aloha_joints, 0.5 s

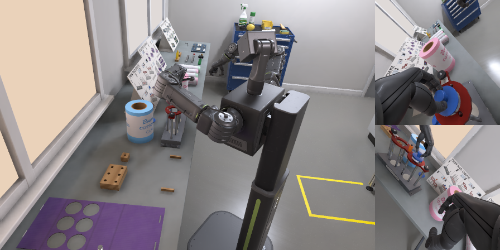R joints -30 109 18 79 139 -57 -56, 503 -481 1046, 0 0 -100, 77 64 0, 20, tips 14 16 91, 14 61 91, 5 36 62, -9 33 56, -18 33 50. L joints 103 -1 -106 71 88 -47 33, 566 -159 1019, 0 0 -100, -71 70 0, 20, tips 12 -23 105, 20 -56 105, 5 -56 105, -9 -36 47, -18 -35 43. Torso joints 720. Base. Camera -307 982 1735, 48 -69 -55, -80 -60 5
[1.798, -0.012, -1.847, 1.242, 1.537, -0.812, 0.578, 0.25, 0.012, -0.023, 0.105, 0.020, -0.056, 0.105, 0.005, -0.056, 0.105, -0.009, -0.036, 0.047, -0.018, -0.035, 0.043, -0.518, 1.899, 0.322, 1.373, 2.427, -0.996, -0.982, 0.25, 0.014, 0.016, 0.091, 0.014, 0.061, 0.091, 0.005, 0.036, 0.062, -0.009, 0.033, 0.056, -0.018, 0.033, 0.050, 0.720, 0.000, 0.000, 0.000]

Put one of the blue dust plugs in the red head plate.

[1.776, -0.014, -1.859, 1.241, 1.513, -0.795, 0.589, 0.06, 0.013, -0.031, 0.103, 0.019, -0.052, 0.104, 0.005, -0.053, 0.103, -0.009, -0.036, 0.046, -0.018, -0.035, 0.043, -0.518, 1.899, 0.322, 1.373, 2.426, -0.996, -0.982, 0.25, 0.013, 0.016, 0.090, 0.013, 0.061, 0.091, 0.005, 0.036, 0.062, -0.009, 0.034, 0.055, -0.018, 0.033, 0.050, 0.720, 0.000, 0.000, 0.000]
